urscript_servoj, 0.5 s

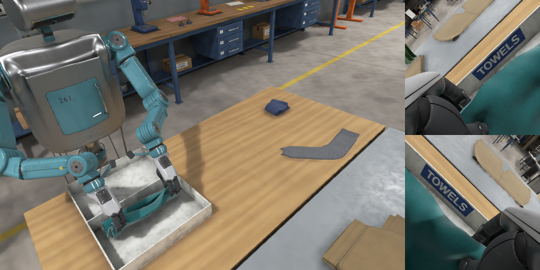R joints 50 17 -56 79 18 -70 50, 580 -104 882, -1 0 -100, 100 0 -1, 4, tips 16 41 122, 21 61 125, 3 61 125. L joints 43 11 -43 79 10 -73 41, 579 99 882, -1 0 -100, -100 0 1, 4, tips 20 -41 123, 21 -62 126, 3 -58 124. Torso joints 370. Base. Camera 1223 -206 1594, -66 49 -57, 64 77 -8
servoj([0.8733, 0.2995, -0.9808, 1.3764, 0.3133, -1.2300, 0.8709]) # right
rq_move(244) # right
set_thumb([0.016, 0.041, 0.122]) # right
set_index([0.021, 0.061, 0.125]) # right
set_middle([0.003, 0.061, 0.125]) # right
servoj([0.7552, 0.1890, -0.7560, 1.3705, 0.1703, -1.2764, 0.7127]) # left
rq_move(244) # left
set_thumb([0.020, -0.041, 0.123]) # left
set_index([0.021, -0.062, 0.126]) # left
set_middle([0.003, -0.058, 0.124]) # left
set_torso([0.370])
set_base([0.000, 0.000, 0.0000])

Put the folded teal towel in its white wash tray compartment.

servoj([0.9324, 0.1447, -0.9839, 0.9267, 0.3124, -0.9436, 0.7809]) # right
rq_move(255) # right
set_thumb([0.020, 0.074, 0.104]) # right
set_index([0.019, 0.034, 0.112]) # right
set_middle([0.005, 0.048, 0.119]) # right
servoj([0.8537, 0.0689, -0.7577, 0.9232, 0.1669, -0.9791, 0.6600]) # left
rq_move(255) # left
set_thumb([0.021, -0.075, 0.103]) # left
set_index([0.020, -0.035, 0.113]) # left
set_middle([0.004, -0.047, 0.119]) # left
